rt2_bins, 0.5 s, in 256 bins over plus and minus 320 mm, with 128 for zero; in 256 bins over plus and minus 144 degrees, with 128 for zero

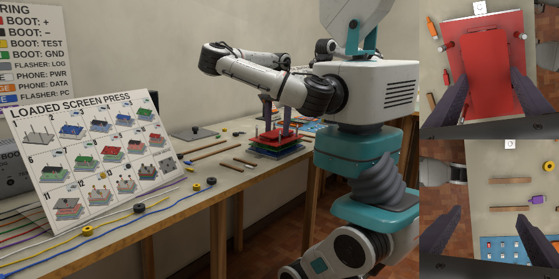R 303 -145 129, 0 0 -100, 100 -1 0, 91. L 312 95 79, 0 0 -100, -99 -17 0, 68. Base. Camera -495 961 390, 79 -54 -28, -57 -82 -1

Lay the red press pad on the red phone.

0 128 128 128 128 128 128 75 128 128 126 128 128 128 92 128 128 128
